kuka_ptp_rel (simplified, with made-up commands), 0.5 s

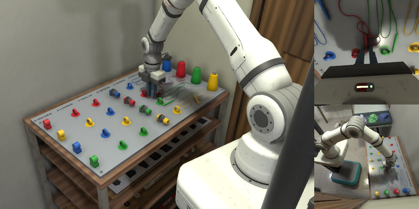R joints 3 51 92 0 37 73, 650 -29 16, 0 0 -100, -97 -25 0, 14. Torso joints 500. Base. Camera -237 520 649, 70 -46 -55, -53 -85 2

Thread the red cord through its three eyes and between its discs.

PTP_REL {A1 -0.08, A2 0.21, A3 -0.08, A4 -0.08, A5 -0.09, A6 0.13}
GRIP(0.0)
